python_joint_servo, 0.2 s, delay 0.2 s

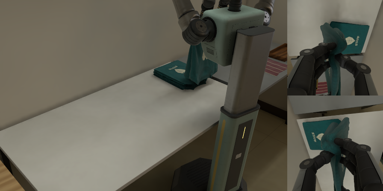R joints 148 53 -122 142 -72 23 -16, 392 -231 406, 18 3 -98, -96 -20 -18, 4, tips 0 -7 142, 23 7 145, 0 14 147, -23 7 145. L joints 132 2 -96 121 -70 26 43, 351 -51 403, 17 4 -98, 97 19 18, 4, tips 0 8 142, 23 -7 145, 0 -14 147, -23 -8 145. Torso joints 844. Base. Camera -1066 1262 1064, 73 -46 -51, -52 -85 2
right.servo_j([2.588, 0.921, -2.135, 2.472, -1.249, 0.399, -0.287])
right.gripper.move(0.004)
right.move_thumb(0.000, -0.007, 0.142)
right.move_index(0.023, 0.007, 0.145)
right.move_middle(0.000, 0.014, 0.147)
right.move_ring(-0.023, 0.007, 0.145)
left.servo_j([2.307, 0.034, -1.670, 2.118, -1.230, 0.450, 0.746])
left.gripper.move(0.004)
left.move_thumb(0.000, 0.008, 0.142)
left.move_index(0.023, -0.007, 0.145)
left.move_middle(0.000, -0.014, 0.147)
left.move_ring(-0.023, -0.008, 0.145)
torso.move(0.844)
base.move(0.000, 0.000, 0.000)

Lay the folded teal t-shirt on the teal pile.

right.servo_j([2.584, 0.919, -2.136, 2.469, -1.248, 0.397, -0.288])
right.gripper.move(0.000)
right.move_thumb(0.000, 0.004, 0.136)
right.move_index(0.023, 0.003, 0.143)
right.move_middle(0.000, 0.003, 0.143)
right.move_ring(-0.023, 0.003, 0.143)
left.servo_j([2.306, 0.035, -1.672, 2.115, -1.230, 0.450, 0.743])
left.gripper.move(0.000)
left.move_thumb(0.000, -0.004, 0.137)
left.move_index(0.023, -0.003, 0.143)
left.move_middle(0.000, -0.002, 0.143)
left.move_ring(-0.023, -0.003, 0.143)
